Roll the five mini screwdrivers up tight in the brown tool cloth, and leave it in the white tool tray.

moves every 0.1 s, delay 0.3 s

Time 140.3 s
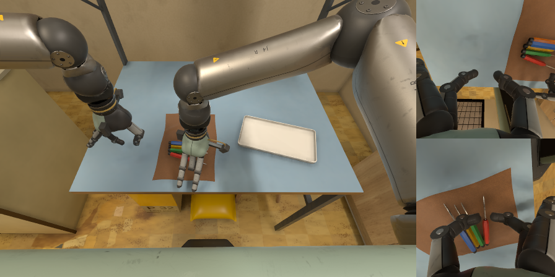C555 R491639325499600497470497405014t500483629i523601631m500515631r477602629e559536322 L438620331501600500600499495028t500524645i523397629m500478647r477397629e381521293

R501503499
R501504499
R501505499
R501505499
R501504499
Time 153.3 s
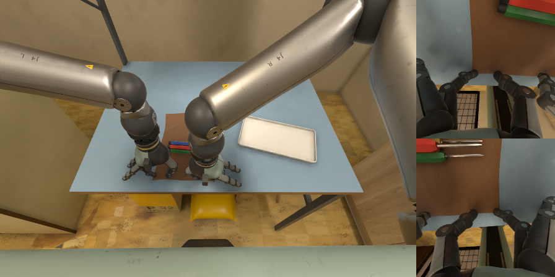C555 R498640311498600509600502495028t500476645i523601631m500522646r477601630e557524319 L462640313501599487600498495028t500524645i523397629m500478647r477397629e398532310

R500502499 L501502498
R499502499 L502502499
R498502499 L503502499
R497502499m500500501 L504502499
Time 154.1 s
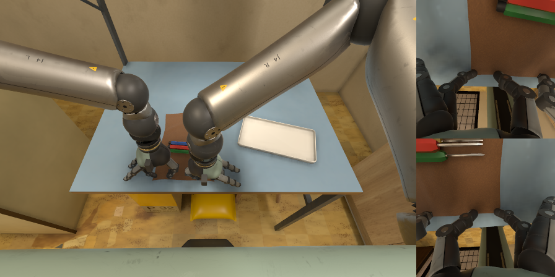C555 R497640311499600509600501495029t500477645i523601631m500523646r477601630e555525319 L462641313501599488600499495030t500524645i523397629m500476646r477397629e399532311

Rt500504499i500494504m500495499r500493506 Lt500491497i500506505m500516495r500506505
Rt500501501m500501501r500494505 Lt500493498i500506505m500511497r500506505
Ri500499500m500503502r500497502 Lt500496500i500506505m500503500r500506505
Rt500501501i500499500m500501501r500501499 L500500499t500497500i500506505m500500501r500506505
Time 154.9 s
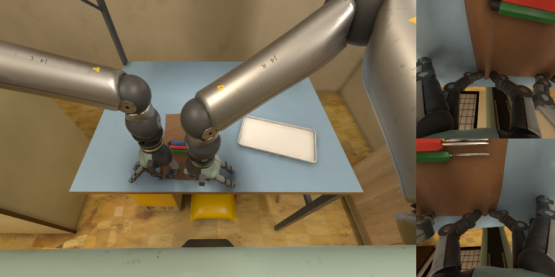C555 R495641311498600509600502495012t500483643i523591638m500513644r477592638e555525319 L464641313502599487600498495010t500516643i523406636m500489643r477406636e400533311

R502502499i500493504r500493504 L499502499
Rt500522489i500494503r500495503 Li500498499m500524485r500498499
Ri500495502m500476486r500494503 Lm500525485r500497498
Rr500494503 Li500498499
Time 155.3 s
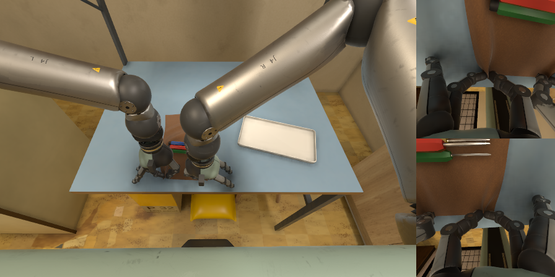C555 R495641311498600509600503495000t500488642i523586641m500503640r477590639e555526320 L464641313502599488600497495000t500513643i523412641m500496641r477413641e400533311

Rr500495502
Ri500499501m500476485r500495502
Rt500523488
hold
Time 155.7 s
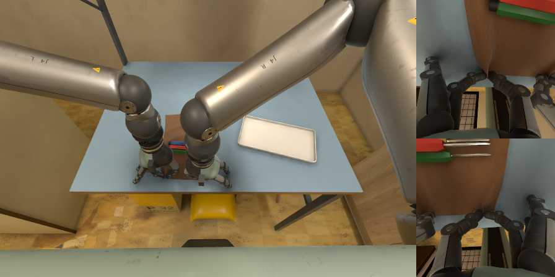C555 R495641311498600509600503495000t500488643i523578644m500503641r477582643e555526320 L464641313502599488600497495000t500513643i523411640m500495641r477413642e400533312

hold
R503499501500501500500 L498499500
R504494502 L498494502
R503490504500500500500 L498489504500500500500t500477488
R504486505499500500500m500475485 L498486505499500500500m500526484
R504485506498500500500 L498485506
R505485507498500500500m500475484 L498485507498500501500t500476488
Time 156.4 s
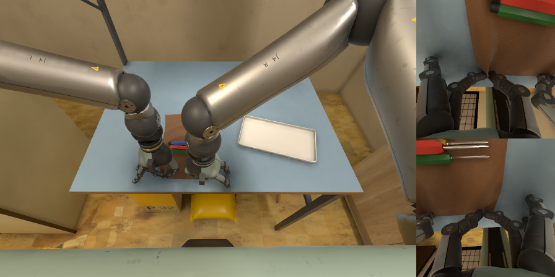C555 R496640311498600509600503495000t500488643i523578645m500503641r477579644e556525319 L464640313502599487600497495000t500513643i523411640m500496642r477414642e400532311

R504490505t500525487 L498490505
Lm500526483
Lt500475487
hold
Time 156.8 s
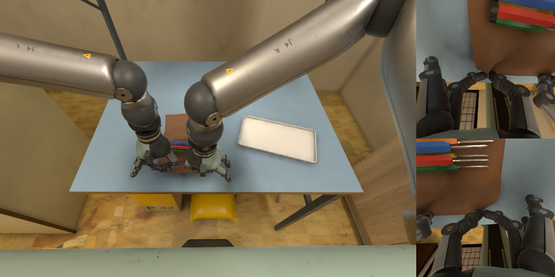C555 R496634314497600506600504495000t500487644i523578645m500502642r477578645e560521318 L464634316503599485600497495000t500513643i523411640m500496642r477414642e398529310

Rm500475483
R504495504499500499500 L499495503
R504486513496500499500 L500485512497500501500
R505479521494500499500 L500478520495500501500
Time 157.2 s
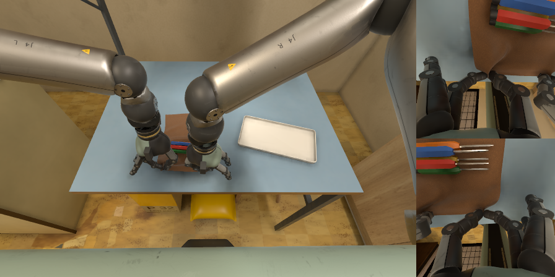C555 R496633315496600506600504495000t500487644i523578645m500503642r477578645e560521318 L464634317503599485600497495000t500513644i523411640m500496642r477414642e399529309

R505480524494500500500 L501479524495500501500
R504484528494500500500 L501483528495500501500
R504489532494500499500 L501489531495500501500
R504495532494500499500m500474483 L500495532495500501500
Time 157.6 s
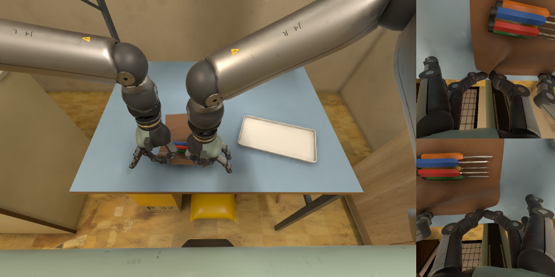C555 R496628320497600501600503495000t500487644i523578645m500503642r477578645e563519317 L464628322502598481600497495000t500513644i523411640m500496642r477414642e400526310

R504502531495501500500 L500502531495500501500
R504508528496501500500 L500508527496500501500
R505512526496500500500 L500511525497500500500
R504513522496500500500 L500513522498500500500
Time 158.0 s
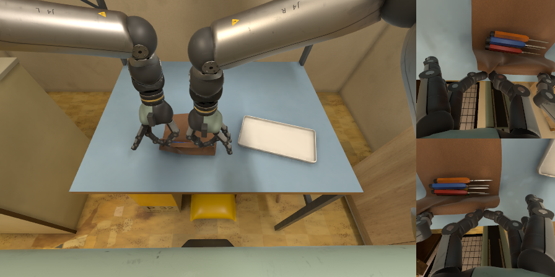C555 R497623333497600492600503495000t500487644i523578645m500503642r477578645e564518317 L465624335502596474600497496000t500513644i523411640m500496642r477414642e408524313

R504514516497500499500 L499514517498500501500
R503514511498500499500 L499514512498500501500
R503514508 L499513508
R502513505 L499512504
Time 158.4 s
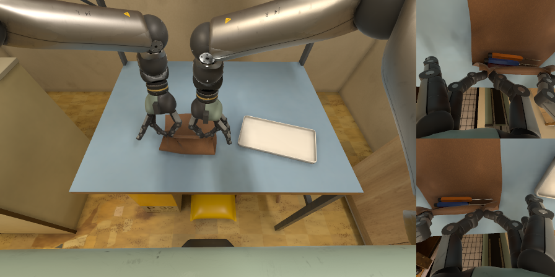C555 R498628344496599485600503494000t500487644i523578645m500503642r477578645e560523318 L465628345502595468600496496000t500513644i523411640m500496642r477413642e418528317

R502512502500500500500 L500512502500499501500
R502509501 L500509501
hold
R502501500 Lm500527483
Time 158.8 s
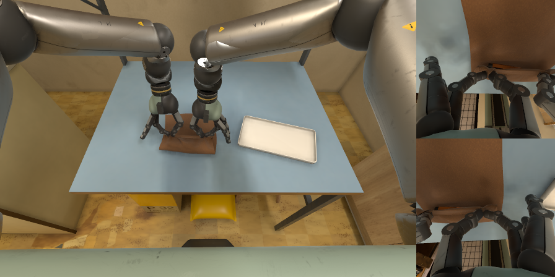C555 R498634347496598483600503494000t500487644i523578645m500502642r477578645e556528320 L465634349502594466600497496000t500513644i523411640m500496642r477413642e423532319

L499499499
hold
Lr500497498
Rt500520490i500504498m500481488r500504498 Lt500481490i500497498m500520488r500496497
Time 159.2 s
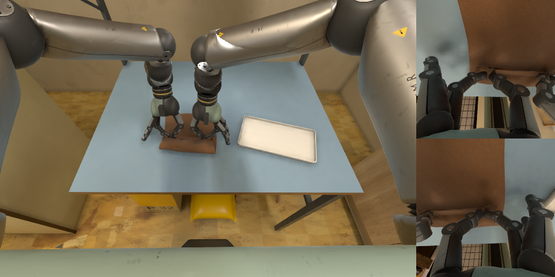C555 R498636348496598483600503494000t500487644i523578645m500503642r477578645e556530320 L466637350501594466600497497000t500513644i523411640m500496642r477413642e424534320

Rt500505497i500514492m500499499r500513493 Lt500495497i500495496m500502498r500493495
Rt500492500i500519488m500516504r500521487 Lt500508501i500489491m500486504r500487490
Rt500489501i500514491m500520505r500517489 Lt500511501i500490492m500482504r500488491
Rt500488501i500513491m500521504r500512491 Lt500512501i500489491m500480504
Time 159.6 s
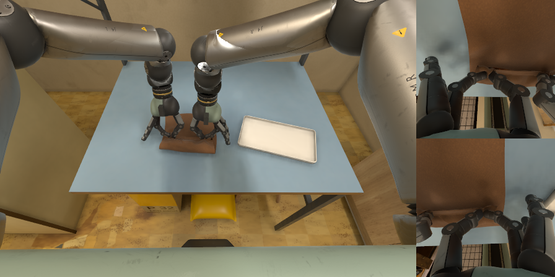C555 R498637348496598483600503494000t500487644i523578645m500503642r477578645e556530320 L465637350501594466600497497000t500513644i523411640m500496642r477413641e424534320

Rt500492501i500508494m500510502r500507494 Lt500507501i500493494m500490502
Rt500497500i500506495 Li500493494m500497501r500496497
Rt500499500m500499500 Li500496496r500496496
Ri500503497 Lm500501500
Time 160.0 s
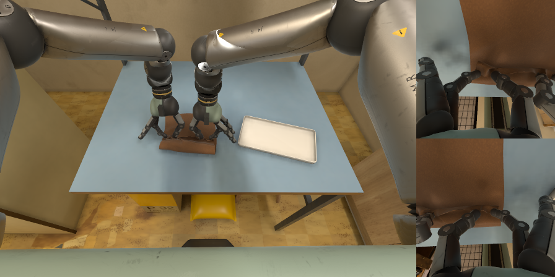C555 R498637348496598483600503494022t500479644i523596634m500519646r477598633e556530320 L465637350501594466600498497022t500521644i523404635m500481646r477403634e424534320

Li500498498r500497497
Ri500504496
hold
R501495500501500500500i500504496 L500495500502501500500
